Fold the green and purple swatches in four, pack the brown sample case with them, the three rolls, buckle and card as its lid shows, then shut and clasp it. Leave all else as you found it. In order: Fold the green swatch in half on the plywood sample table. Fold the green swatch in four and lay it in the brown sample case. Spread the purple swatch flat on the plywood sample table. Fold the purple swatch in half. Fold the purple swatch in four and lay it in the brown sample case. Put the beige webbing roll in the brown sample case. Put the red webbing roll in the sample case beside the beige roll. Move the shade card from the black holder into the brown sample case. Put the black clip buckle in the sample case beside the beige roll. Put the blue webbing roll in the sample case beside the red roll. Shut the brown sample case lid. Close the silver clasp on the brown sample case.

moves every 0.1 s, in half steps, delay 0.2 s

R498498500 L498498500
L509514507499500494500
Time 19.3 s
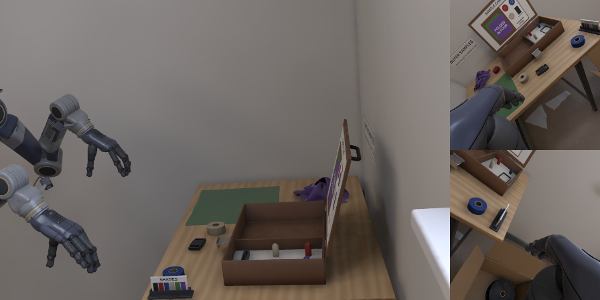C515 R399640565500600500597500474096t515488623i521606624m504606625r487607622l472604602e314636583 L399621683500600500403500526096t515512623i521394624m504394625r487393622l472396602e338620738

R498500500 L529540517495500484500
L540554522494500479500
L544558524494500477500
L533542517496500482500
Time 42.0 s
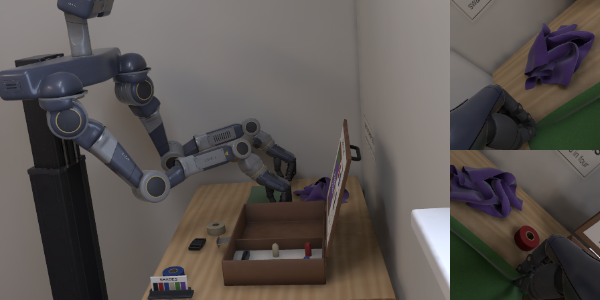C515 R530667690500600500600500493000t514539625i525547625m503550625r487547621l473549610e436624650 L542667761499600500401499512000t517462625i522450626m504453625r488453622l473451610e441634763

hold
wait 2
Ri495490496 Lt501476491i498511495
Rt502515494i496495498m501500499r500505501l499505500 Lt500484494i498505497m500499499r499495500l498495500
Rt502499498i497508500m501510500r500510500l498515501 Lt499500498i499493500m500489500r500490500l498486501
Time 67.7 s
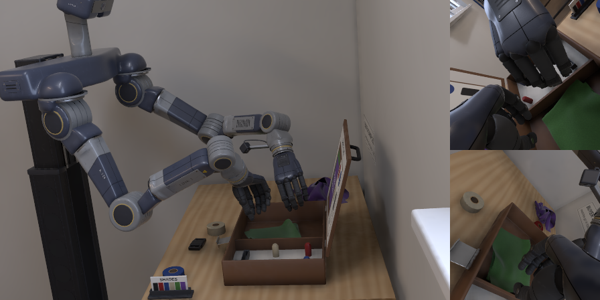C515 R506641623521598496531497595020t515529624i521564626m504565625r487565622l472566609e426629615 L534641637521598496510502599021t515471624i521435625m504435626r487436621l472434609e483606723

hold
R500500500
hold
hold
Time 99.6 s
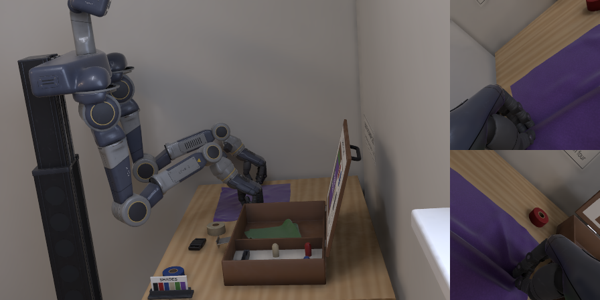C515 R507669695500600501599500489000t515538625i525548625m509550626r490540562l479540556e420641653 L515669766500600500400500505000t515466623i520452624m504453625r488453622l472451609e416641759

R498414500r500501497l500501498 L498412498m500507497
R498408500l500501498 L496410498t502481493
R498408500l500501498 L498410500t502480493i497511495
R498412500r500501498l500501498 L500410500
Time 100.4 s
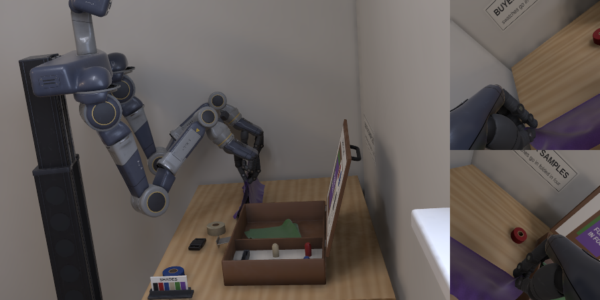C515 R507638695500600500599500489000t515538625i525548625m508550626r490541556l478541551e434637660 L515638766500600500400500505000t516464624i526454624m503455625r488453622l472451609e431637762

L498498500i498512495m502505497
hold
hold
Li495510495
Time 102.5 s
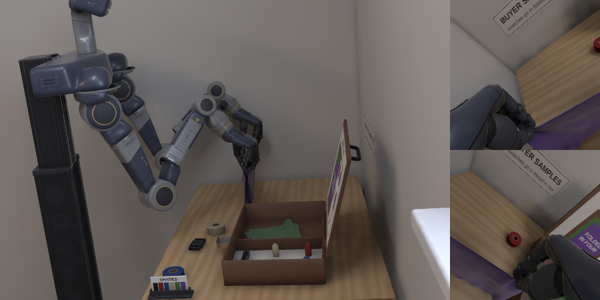C515 R506632695500600500599500489000t515538625i525548625m508550626r490543556l478542551e437636661 L514632766500600500400500506000t514462624i522452625m504452627r488453622l472451609e434636763

R463520505498508500500 L480520504506512499500
R508540497 L518540498504510500500
R545554490 L549554490502508500500
R561560487 L559560487
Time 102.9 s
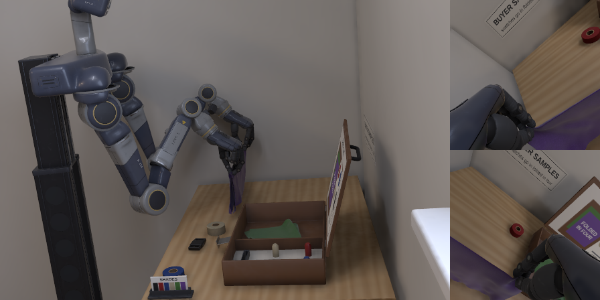C515 R495634697501600500599499483000t515538625i525548625m508550626r490543556l478542551e432638661 L507634767501600506401501513000t514462624i522452625m504452627r488453622l472451609e428638763

R561560487 L559558487
R559558487 L559556489
R559558487502500498500 L559556489
R561558485 L559558489
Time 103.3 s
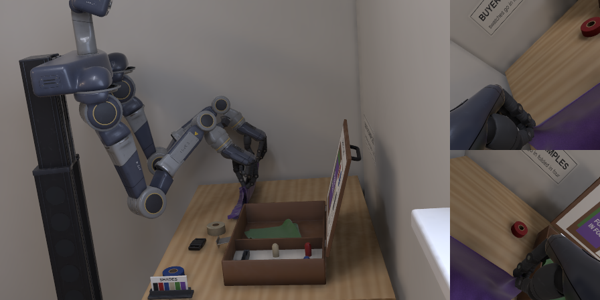C515 R507647695499600499599501483000t515538625i525548625m508550626r490543556l478542551e430639658 L519647765501600507401499517000t514462624i522452625m504452627r488453622l472451609e429637762

R561558485 L559558489
R555550489 L555548489
R549540488 L549538490
R541530489 L541530491
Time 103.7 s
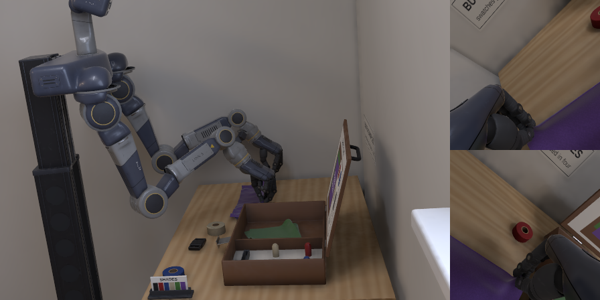C515 R520660693499600500599501483000t515538625i525548625m508550626r490543556l478542551e432638658 L532660763501600507401499517000t514462624i522452625m504452627r488453622l472451609e434635762

R535522491 L533522493
R521512494 L520510496
hold
hold
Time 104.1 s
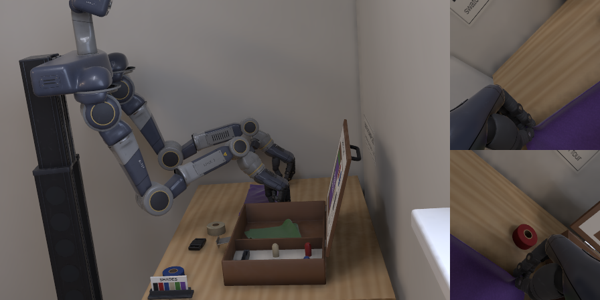C515 R529667691499600500599501483000t515538625i525548625m508550626r490543556l478542551e436637658 L541667761501600507401500517000t514462624i522452625m504452627r488453622l472451609e440633762

hold
hold
hold
Rt502520492i496492497m497491495r500500501l500500501 Lt503485494i498509496m500505496r500498500l500498500
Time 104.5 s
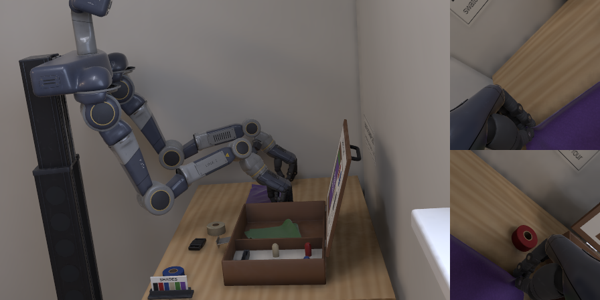C515 R530667691500600500599500483000t515538625i525548625m508550626r490543556l478542551e437636658 L542667761501600507401500517000t514462624i522452625m504452627r488453622l472451609e441632762

Rt501508497i499502500m498501498r500500503l501498502 Lt502495498i499498500m500495499r499492500l499491501
Rt501493499i499514501m500513499r500498507l501498504 Lt502507500i499486501m500487500r499483500l498483501
Rt501488500i499514500m499516500r500498508l501498507 Lt502510501i499482502m500485500r500486500l500483500
Rt500485500i500517499m499516500r500498506 Lt502513501i499482500m500486499r501492499l501490499
Rt500492500i500510499m499507500 Lt500507501i499490499m500491500r501493500l501494499
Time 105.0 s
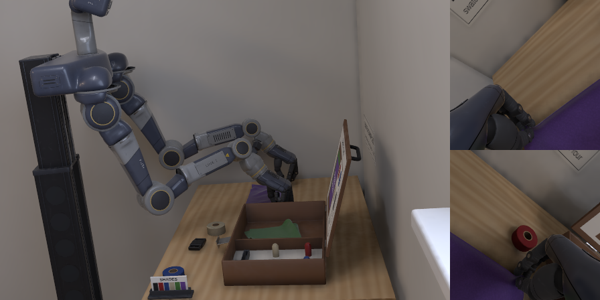C515 R530667691500600500599500483000t515539624i525552626m507554624r490542559l479540553e437636658 L542667761501600507401500517000t514463623i522449626m504447626r487445622l471442610e441632762

Ri500505500m500502500r500500502l500500502 Lr500495500l501497499
Li500500499m500499500
Rr500500501
hold
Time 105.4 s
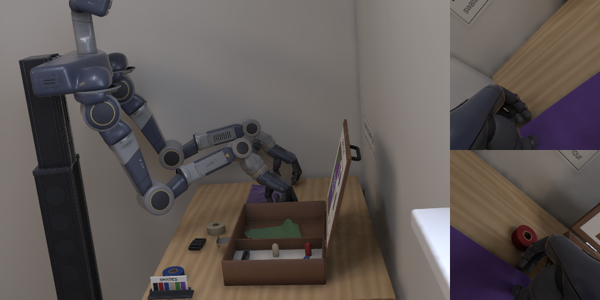C515 R530668691500600500599500483027t515526624i524568625m506568625r490540565l479539559e437636658 L542667761501600507401500517027t515474625i520432625m504432626r488433621l472431609e441632762

R498478500 L498478500
R498444500 L498444500
R498428504500496500500 L498426496500502500500
R499434510500488500500 L495436490500506500500
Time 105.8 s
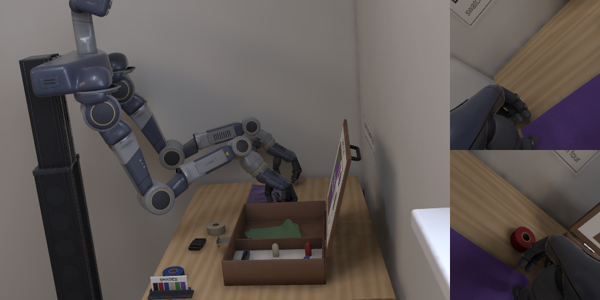C515 R530664691500600500599500483027t515526624i524568625m506568625r490540566l479539560e437636658 L542664761501600507401500517027t515474625i521433625m504433625r487432621l473430609e441632762

R500452520500474500500 L494458479500512502500
R501474530500462500500 L490482471500518502500
R501490536500454500500 L489494467500522500500
R501492536500450500500 L485498465500522500500
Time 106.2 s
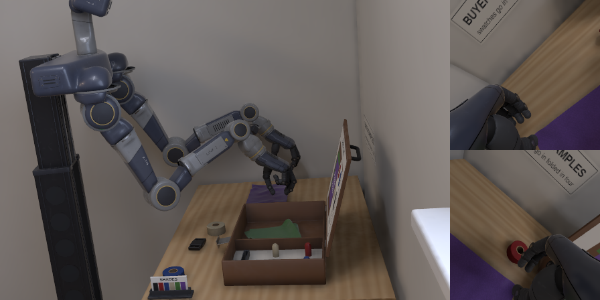C515 R530652695500600500600500501027t515526624i524568625m506568625r490540566l479539560e442634660 L541653757501600507403500525027t515474625i521433625m504433625r487432621l473430609e444630763

R501492534500454500500 L477498464498526502500
R501494530500462498500 L471498467498534502500
R500494528502468498500 L464496471498542502500
R500494526502472500500 L458492472498548502500
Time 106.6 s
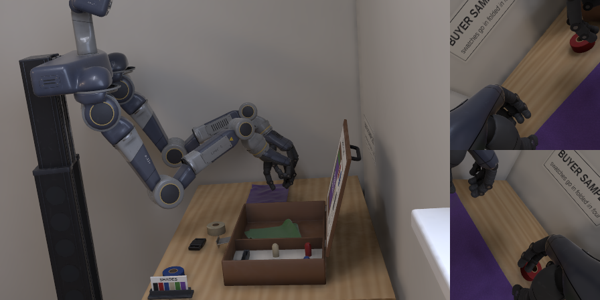C515 R531651702500600500595500531027t515526624i524568625m506568625r490540566l479539560e444633659 L538652751502600506409499541027t515474625i521433625m504433625r487432621l473430609e443631762

R500494522500474500500 L454492472498550502500
R500496520500474500500 L452492472498548502500
R500494520500474500500 L452492472498548504500
R498496520500474500500 L452490472498550504500
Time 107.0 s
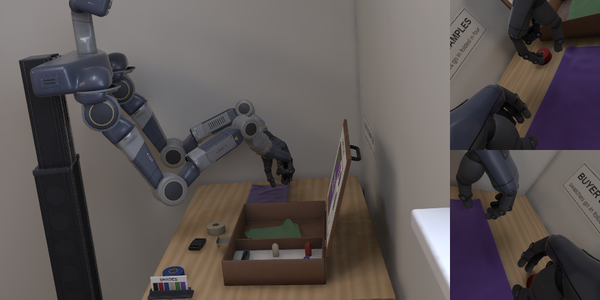C515 R532650708500600500586500551027t515526624i524568625m506568625r490540566l479539560e447631659 L529651744503600504429499571027t515474625i521433625m504433625r487432621l473430609e442631764

R498494522502474500500 L452490474498550504500
R500496522502474500500 L454490474498548502500
R502494524500472500500 L460490475500544502500
R500494528500466500500 L466492477500538502500
